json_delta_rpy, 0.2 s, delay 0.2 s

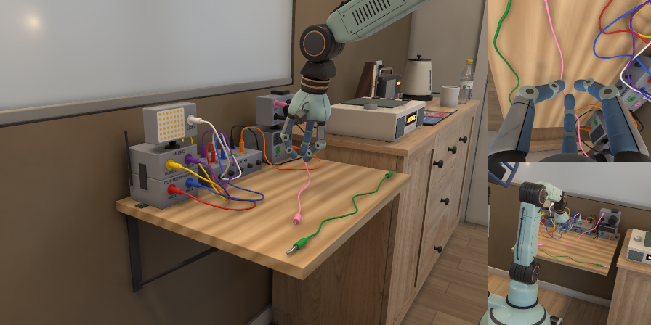R 455 -29 110, 19 -7 -98, 95 -23 20, 18, tips 0 -17 147, 15 8 147, -15 8 147. Base. Camera 17 776 348, 58 -77 -28, -80 -60 0

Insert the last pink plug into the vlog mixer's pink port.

{"arm": {"position": {"x": -9.2, "y": 13.8, "z": -9.0}, "rotation": {"roll": 8.4, "pitch": 8.8, "yaw": -11.7}, "grip": 0.12}}
